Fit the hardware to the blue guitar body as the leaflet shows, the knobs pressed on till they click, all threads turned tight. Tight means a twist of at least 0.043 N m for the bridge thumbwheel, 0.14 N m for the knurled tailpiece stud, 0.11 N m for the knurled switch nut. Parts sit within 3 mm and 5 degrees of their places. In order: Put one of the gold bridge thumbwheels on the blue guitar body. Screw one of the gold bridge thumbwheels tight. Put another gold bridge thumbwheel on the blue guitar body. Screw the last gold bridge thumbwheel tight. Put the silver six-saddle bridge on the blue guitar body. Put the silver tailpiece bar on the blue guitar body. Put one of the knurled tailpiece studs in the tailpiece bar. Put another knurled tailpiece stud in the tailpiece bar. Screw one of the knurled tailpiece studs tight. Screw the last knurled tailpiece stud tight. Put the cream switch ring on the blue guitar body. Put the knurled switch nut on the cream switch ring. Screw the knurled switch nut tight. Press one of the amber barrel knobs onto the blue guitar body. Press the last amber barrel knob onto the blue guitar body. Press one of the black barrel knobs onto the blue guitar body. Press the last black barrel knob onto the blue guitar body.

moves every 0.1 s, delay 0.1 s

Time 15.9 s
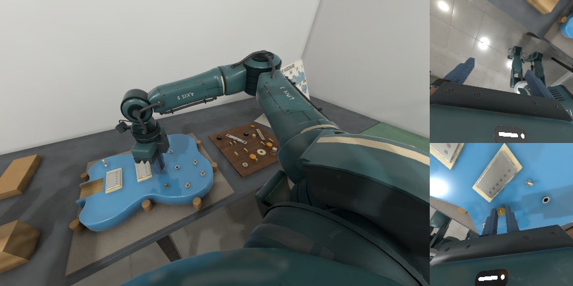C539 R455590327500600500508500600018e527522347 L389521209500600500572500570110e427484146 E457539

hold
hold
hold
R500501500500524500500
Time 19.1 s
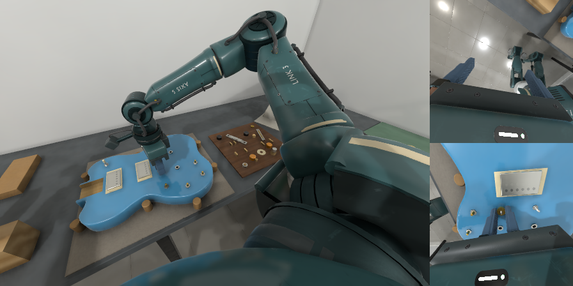C539 R455591327500600500441500581018e523506340 L389521209500600500572500570110e426484146 E457539

hold
R500500499500499500510
R500500499500499500508
hold
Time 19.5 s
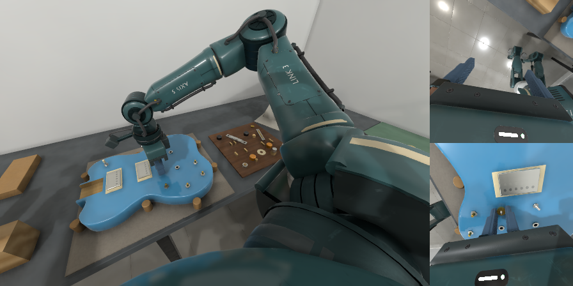C539 R455591327500600500443500582022e523505340 L389521209500600500572500570110e426484146 E457539

hold
R500500501500496500500
R500500501500476500500
R500500500500454500500
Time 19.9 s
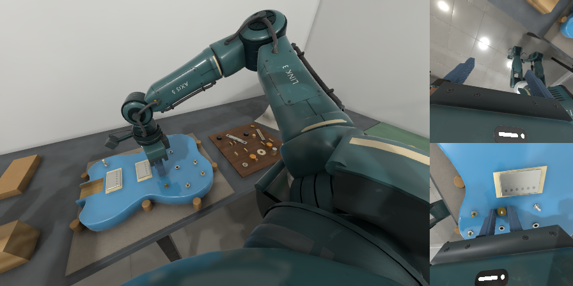C539 R455591327500600500441500581026e523506340 L389521209500600500572500570110e427484146 E457539

R500500500500443500500
R500500500501441500500
R500500500501441500500e502506503
R500500500500441500500
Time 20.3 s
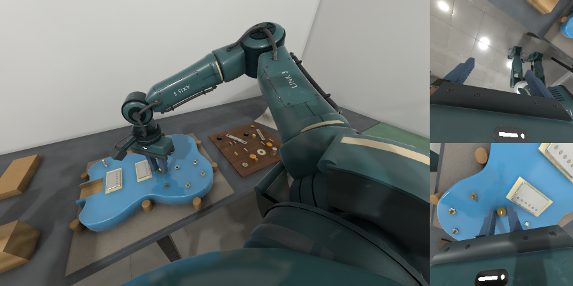C539 R455591327500600500402500518026e524510342 L389521209500600500572500570110e427484146 E457539

R499500500500441500500
R500500500500442500500
R500500500500442501500
R500500500500441501500e502506502
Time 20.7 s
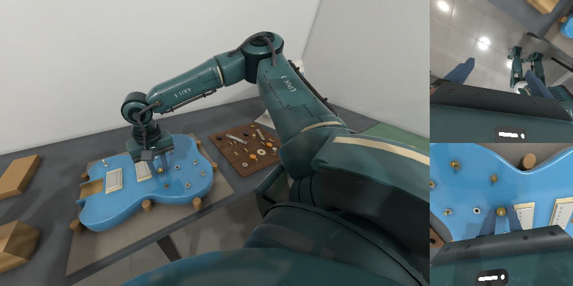C539 R455591327500600500423500437026e525514344 L389521209500600500572500570110e426484146 E457539

R500500500501441500500
R500500500501441500500
R500500500500441500500
R500500500500441500500e501505502
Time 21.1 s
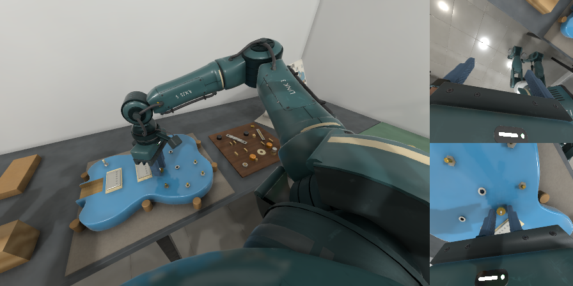C539 R455591327500600500498500400026e526517345 L389521209500600500572500570110e427484146 E457539

R500500501500441500500
R500500500500441500500
R500500500500441500500e500505501
R500500500500441501500
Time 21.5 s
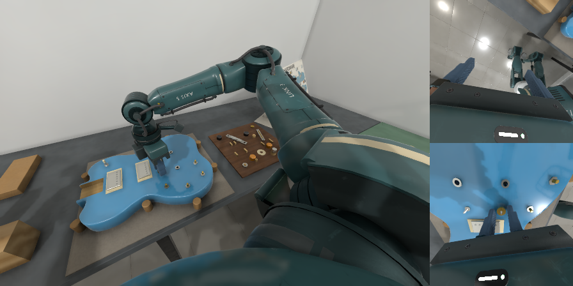C539 R455591327500600500576500435026e526520346 L389521209500600500572500570110e426484146 E457539

R500500500500441501500
R500500500501441500500e500504501
R500500500501441500500
R500500500500441500500
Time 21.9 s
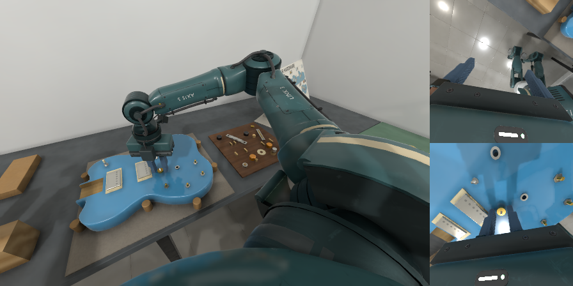C539 R455591327500600500599500516026e527522346 L389521209500600500572500570110e426484146 E457539

R500500500500441500500e500504501
R500500501501441500500
R500500500501441500500
R500500500500446500474
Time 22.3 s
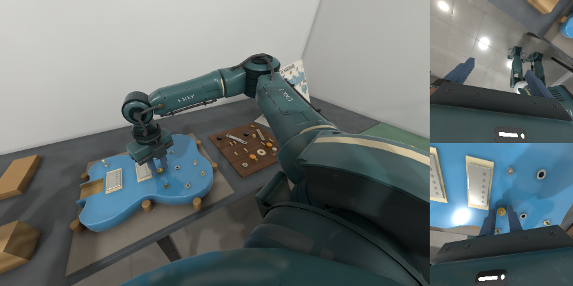C539 R455591327500600500551500586026e527524347 L389521209500600500572500570110e426484146 E457539

R500500500500466500500
R500500500500487500500
hold
R500500500500504500500e499496499
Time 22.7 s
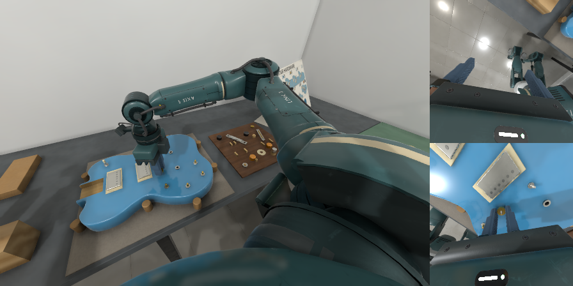C539 R455591327500600500501500600018e527526347 L389521209500600500572500570110e426484146 E457539

R500500500500525500500e500495499
R500500500500547500500
R500500500500557500500
R500500500499559500500e500495499
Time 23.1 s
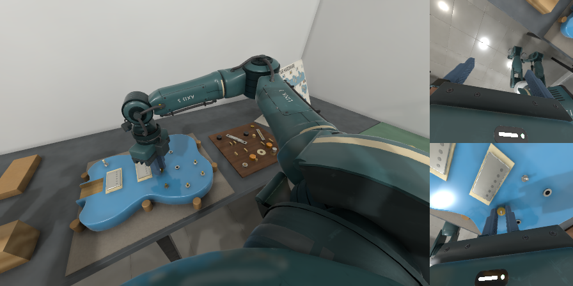C539 R455591327500600500536500593018e527524347 L389521209500600500572500570110e426484146 E457539

R500500500499560500500
R500500500500560500500
R500500500500559500500e500495499
R500500500499559500500
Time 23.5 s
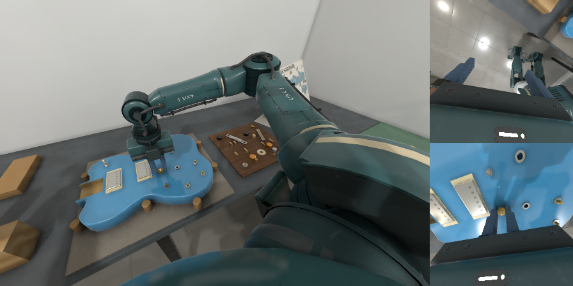C539 R455591327500600500595500532018e527523347 L389521209500600500572500570110e427484146 E457539

R500500500499560500500e499493498
R500500500500560500500
R500500500500559500500
R500500500500559500500e499493498
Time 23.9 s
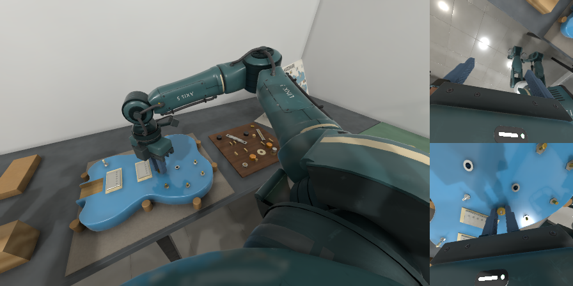C539 R455591327500600500585500447018e526520346 L389521209500600500572500570110e426484146 E457539

R500500500499560500500
R500500500499560500500
R500500500500560500500e499493498
R500500500500560499500
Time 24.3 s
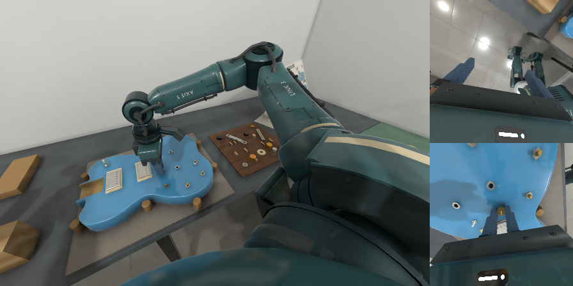C539 R455591327500600500514500401018e526518345 L389521209500600500572500570110e426484146 E457539

R500500500499560499500e497491497
R500500500499559500500
R499500500500559500500
R500500500500560500500
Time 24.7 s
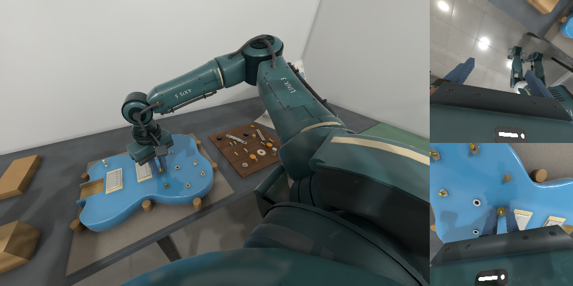C539 R455591327500600500432500426018e525514344 L389522209500600500572500570110e426484146 E457539

R500500500499560500500e498491496
R500500500499559500500
R500500500500559500500
R500500500500560500500
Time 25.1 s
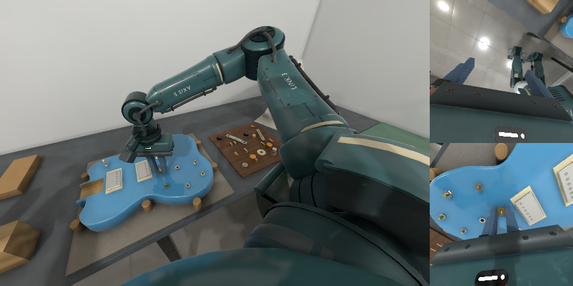C539 R455591327500600500400500505018e525511343 L389521209500600500572500570110e426484146 E457539

R500500499500560500500e495488494
R500500499500556500500
R500500499499535500500
R500500499499513500500
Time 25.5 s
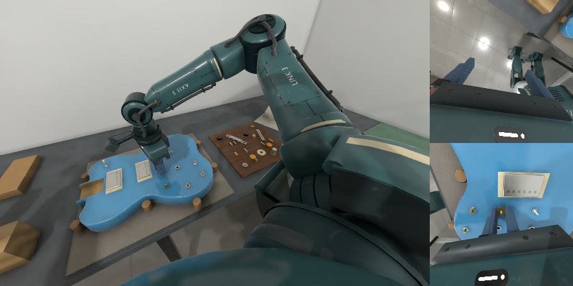C539 R455592327500600501439499579018e523506340 L389522209500600500572500570110e426484146 E457539

hold
hold
R500500499500499500510
R500500499500499500508
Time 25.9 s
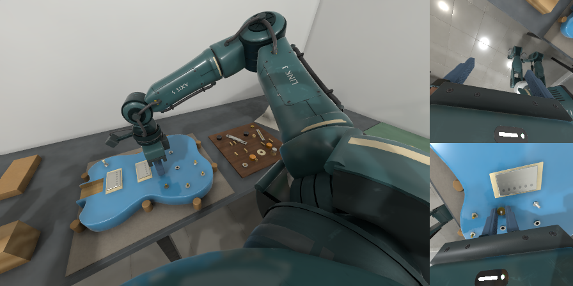C539 R455592327500600500449500586018e523506340 L389522209500600500572500570110e426484146 E457539

hold
hold
R500500501500487500500
R500500501500464500500
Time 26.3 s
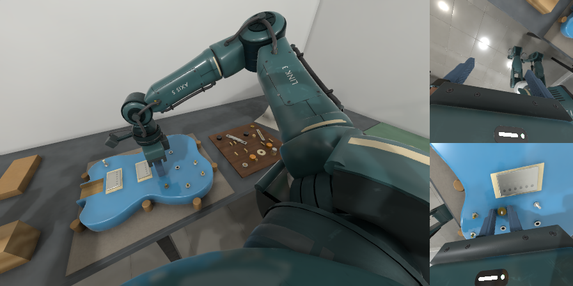C539 R455592327500600500448500586026e523506340 L389522209500600500572500570110e426484146 E457539

R500500500500447500500
R500501500500441500500e502509504
R500500500501440500500
R500500500501440500500
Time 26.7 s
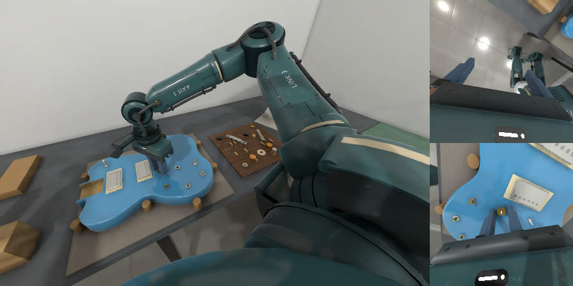C539 R455592327500600500406500535026e524510342 L389522209500600500572500570110e426484146 E457539

R500500500500440500500
R500500500500441500500e502508503
R500500501500441501500
R500500500500440501500
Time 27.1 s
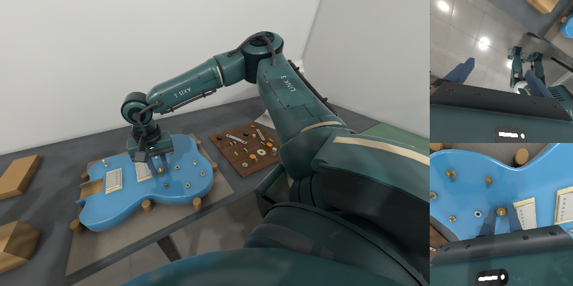C539 R455591327500600500414500450026e525513344 L389521209500600500572500570110e426484146 E457539

R500500500500440500500e501505502
R500500500501440500500
R500500500501441500500
R500501500500441500500
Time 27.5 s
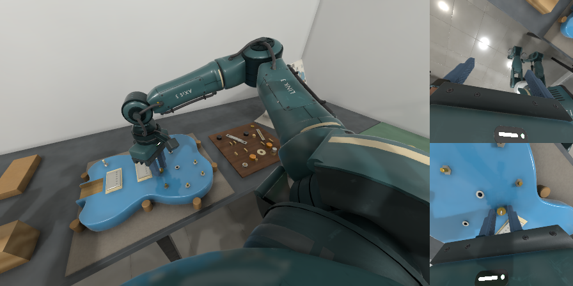C539 R455591327500600500484500401026e526516345 L389521209500600500572500570110e427484146 E457539

R500500500500440500500e501506502
R500500500500440500500
R500500500500440501500
R500500500500441501500e501505501
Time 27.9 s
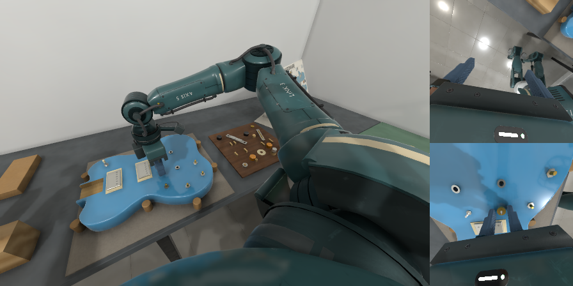C539 R455591327500600500566500425026e526520346 L389521209500600500572500570110e426484146 E457539

R500500500500441500500
R500500500501440500500
R500500500501440500500
R500500500500440500500e500503501
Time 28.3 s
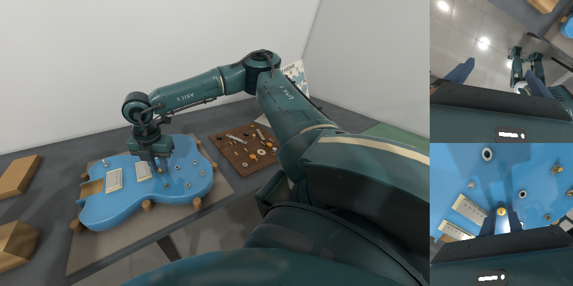C539 R455591327500600500600500503026e527522347 L389521209500600500572500570110e427484146 E457539

R500500500500441500500
R500500500500441500500
R500500500501440500500e501505501
R500500501501440500500
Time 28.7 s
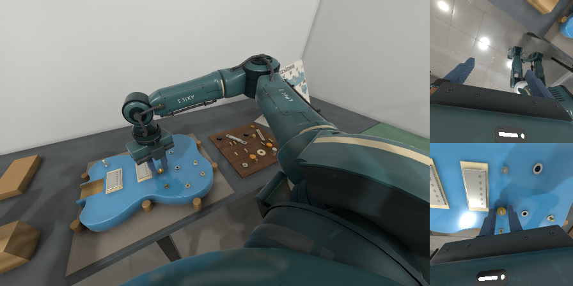C539 R455592327500600500562500579026e527525347 L389522209500600500572500570110e426484146 E457539

R500500500500454500474
R500500500500477500500
R500500500
hold
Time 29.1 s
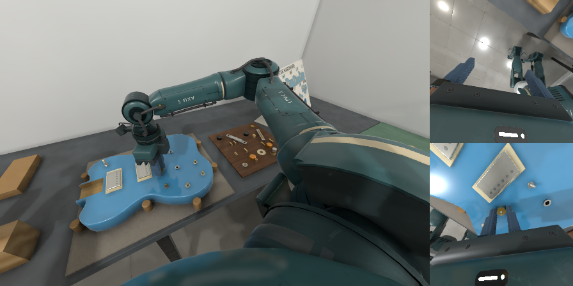C539 R455591327500600500502500600019e527526347 L389521209500600500572500570110e426484146 E457539

hold
hold
R500500500500513500500e500495499
R500500500500536500500
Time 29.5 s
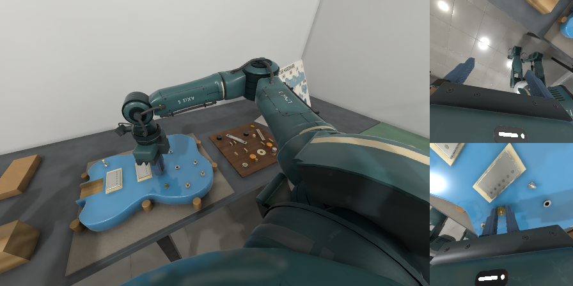C539 R455591327500600500503500600018e527526347 L389521209500600500572500570110e426484146 E457539

R500500500500553500500
R500500500499559500500
R500500500499560500500e500494499
R500500500499560500500
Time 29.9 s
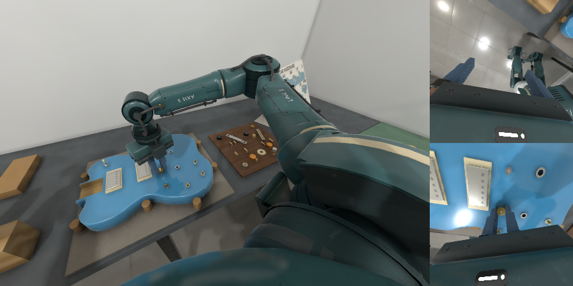C539 R455591327500600500572500570018e527524347 L389521209500600500572500570110e427484146 E457539

R500500500500560500500
R500500500500559500500e500495499
R500500500499559500500
R500500500499560500500e499493498
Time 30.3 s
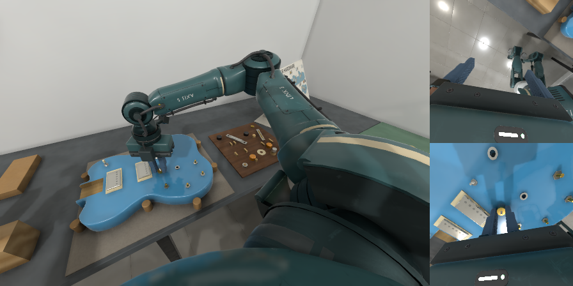C539 R455591327500600500599500489018e527522347 L389521209500600500572500570110e426484146 E457539

R500500500500560500500
R500500500500560500500
R500500500500560500500
R500500500500560500500e499493498
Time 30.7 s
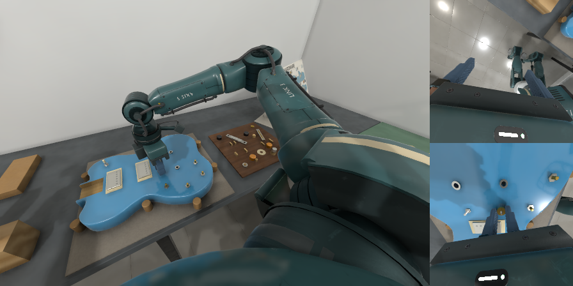C539 R455591327500600500555500416018e526520346 L389521209500600500572500570110e426484146 E457539

R500500500499559500500
R500500500499559500500e498491497
R500500500499560500500
R500500500500560499500
